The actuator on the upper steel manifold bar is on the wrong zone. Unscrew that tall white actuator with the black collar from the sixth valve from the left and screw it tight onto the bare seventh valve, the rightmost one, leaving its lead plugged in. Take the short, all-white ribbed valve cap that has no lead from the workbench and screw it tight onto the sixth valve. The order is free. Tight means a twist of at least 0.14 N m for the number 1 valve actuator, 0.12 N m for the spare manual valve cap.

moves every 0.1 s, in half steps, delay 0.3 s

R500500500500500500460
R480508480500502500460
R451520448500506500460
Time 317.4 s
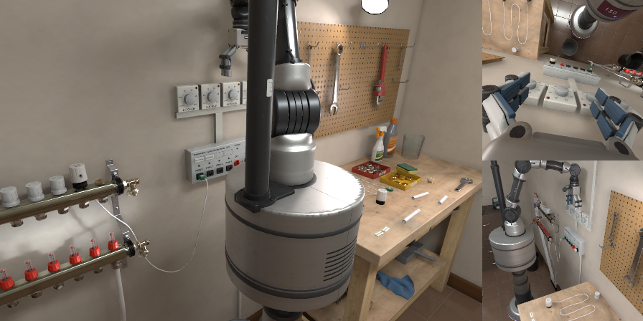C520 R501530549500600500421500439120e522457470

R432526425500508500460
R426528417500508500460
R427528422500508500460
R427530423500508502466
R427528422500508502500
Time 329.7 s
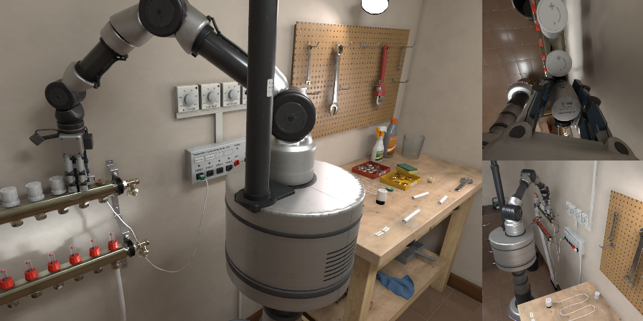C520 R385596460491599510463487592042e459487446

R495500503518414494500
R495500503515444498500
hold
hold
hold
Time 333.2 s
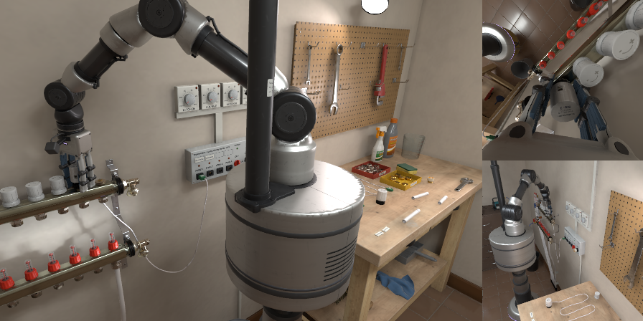C520 R385596460492599511407488534041e459487446

R502500499493578511500
R504500499493578511500
R505500497494578509500
R503500497494574509500
R503500497497548505500
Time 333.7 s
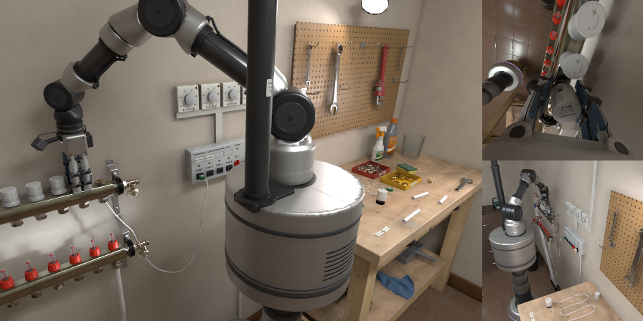C520 R385596459491599511441485580048e459487445

R505500497
hold
hold
hold
R500500502501500502486
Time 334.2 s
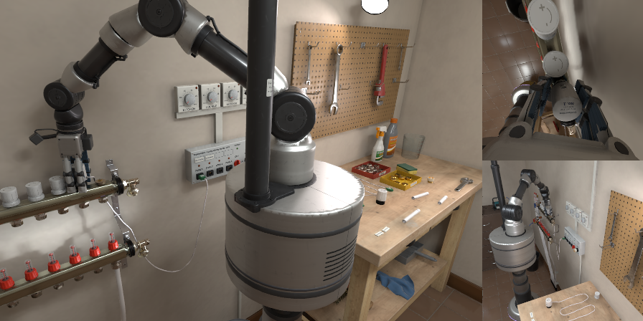C520 R385596459491599512480487597048e459487445

R497500505503494503500
R497500505507464498500
R498500501508430492500
R500500502511412490500
R499500504513408491500
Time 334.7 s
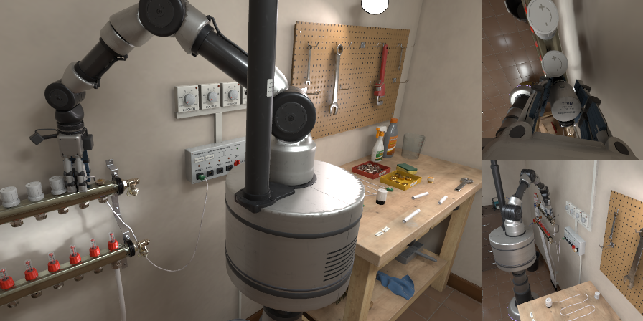C520 R385596460490599512476486596044e459487445

R497500503515410491500
R497500503517414492500
R497500503511444497500
hold
hold
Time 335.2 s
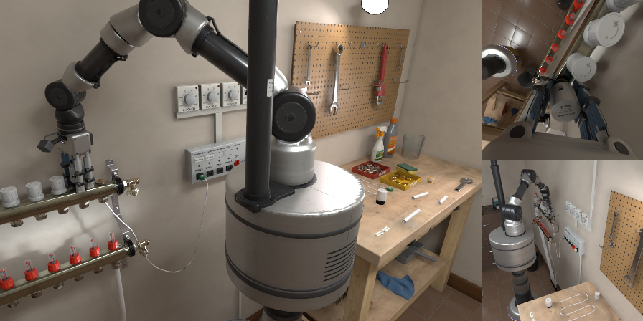C520 R385596460491599510418487556041e459487446

R495500503505500503500
hold
hold
R500500498501514504510
R503500495499530504505
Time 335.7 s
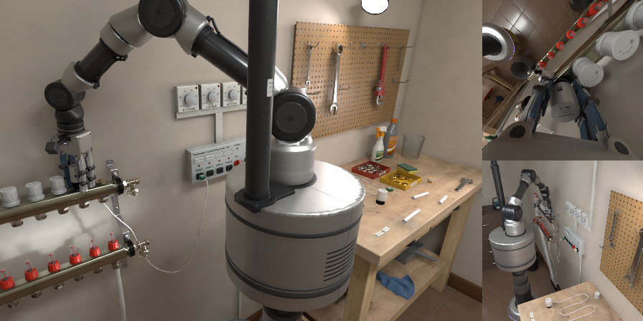C520 R385596460491599511407488533041e459487446

R504498493496552507500
R503498495496570509500
R503500497493578511500
R505500497493582511500
R505500497494582509500
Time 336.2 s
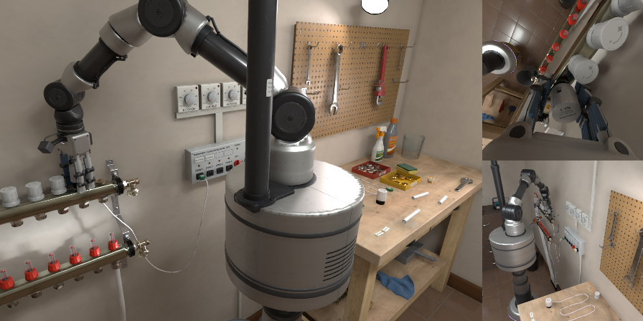C520 R385596459491599511419486558047e459487445

R503500497494576509500
R503500497496548507500
R505500497500520502500
R503500497502504500500
hold
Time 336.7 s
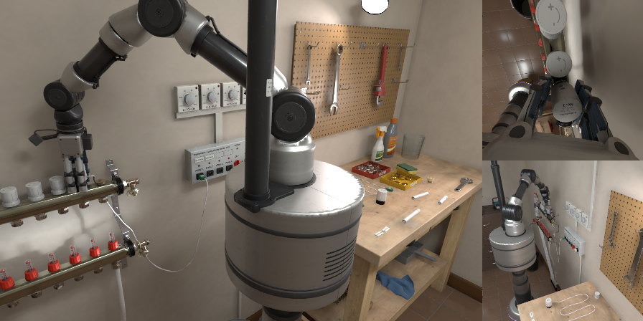C520 R385596459491599511476487596047e459487445

hold
hold
R500500500500500500490
R498500501500494500500
R498500501503464497500
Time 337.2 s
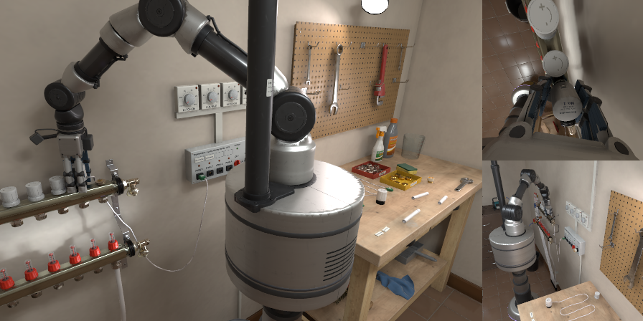C520 R385596459491599512480487597047e459487445

R498500500508430492500
R498500500511410490500
R498500500513408491494
R498500500513408491500
R498500500515414491500
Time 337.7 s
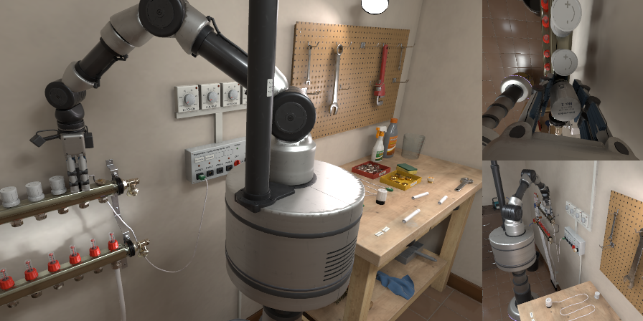C520 R385596460491599510456487589042e459487446

R497500497511444497500
R497500497
hold
hold
hold
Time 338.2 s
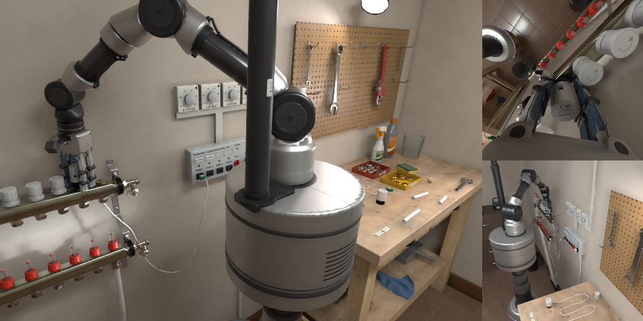C520 R385596460492599510407489535041e459487446

R500500494501520504510
R502500492500540506505
R504500493498558508500
R502500499496568509500
R504500499494576509500
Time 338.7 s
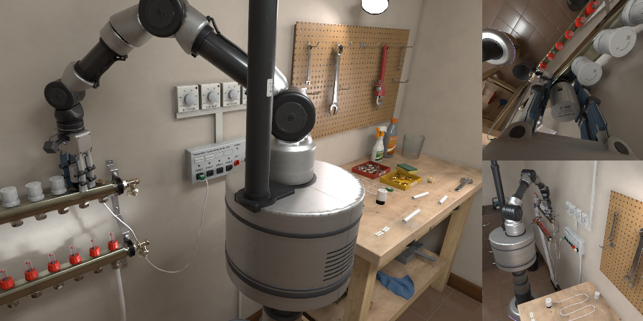C520 R385596460492599510409488539044e459487446

R505500497494576509500
R503500497494576509500
R503500497496572509500
R505500497496546507500
R505500497499518504500
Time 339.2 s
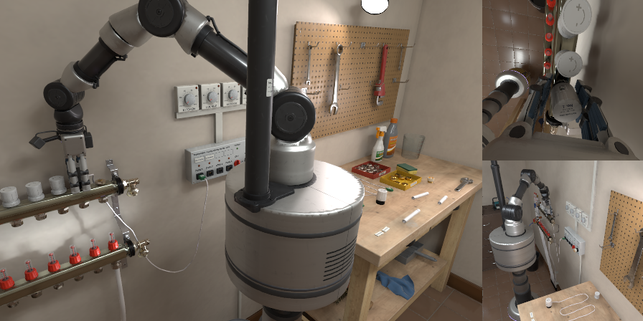C520 R385596459491599511454486588048e459487445

hold
hold
hold
R498500500500500500490
R498500501500494498500
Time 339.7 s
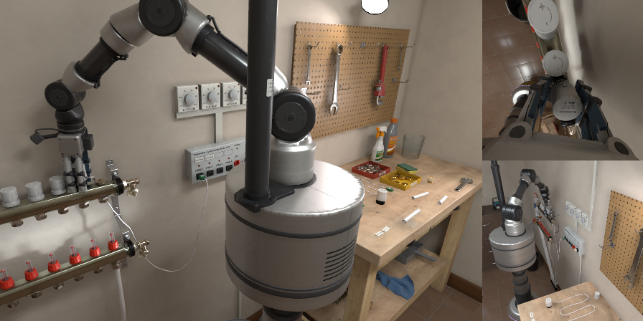C520 R386596459491599511480487597048e459486445

R498500501505464495500
R498500501508430492500
R500500500509412490500
R500500500507410489500
R502500500509408490500
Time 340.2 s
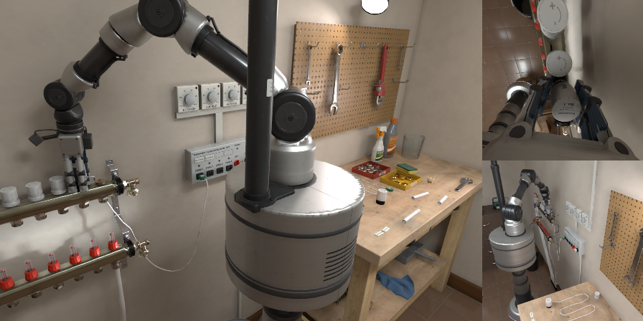C520 R385596460491599512469486594047e459487445

R500500502510414492493
R500500502507446496500
hold
R500500502504496501500
hold
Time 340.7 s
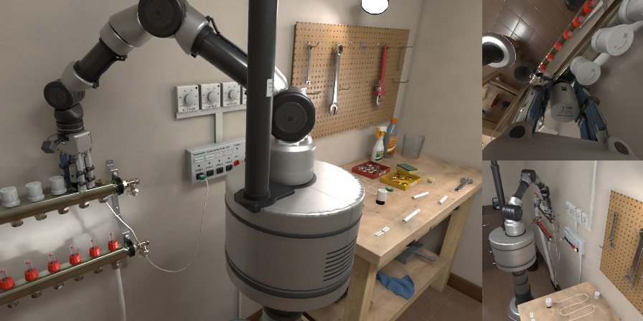C520 R385596459492599510408489537042e459487446

R500500502503500503500
hold
hold
hold
R500500498500548508510
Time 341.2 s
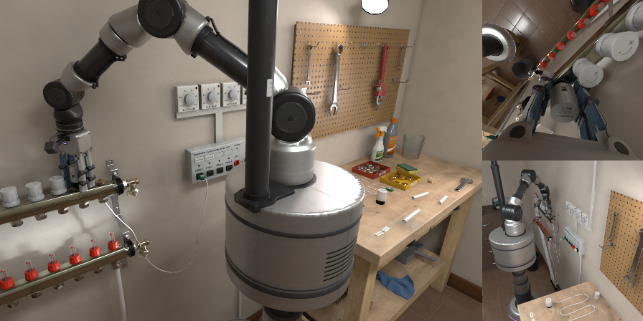C520 R385596459492599510406489534041e458487446

R503500497495592513505
R503500495494590515500
R502498499495566511500
R503498497496556507500
R503498497496554507500
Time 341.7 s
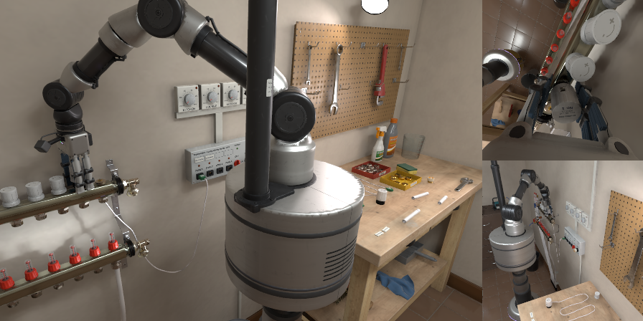C520 R385596459492599511428487568048e459487445

R503500497496550507500
R505500497497546505500
R505500497499530504500
hold
R501500496500502500500
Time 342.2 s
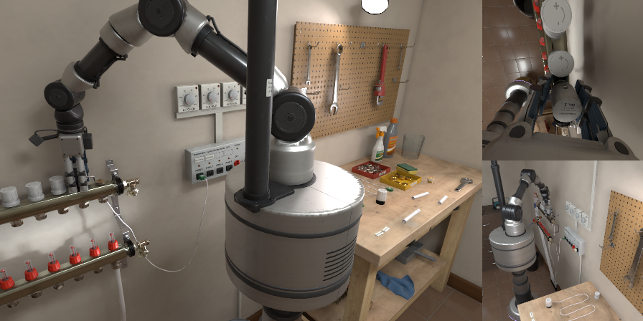C520 R385596459491599511467487593048e459487445

hold
hold
hold
R498500500502498500490
R498500501502492500500
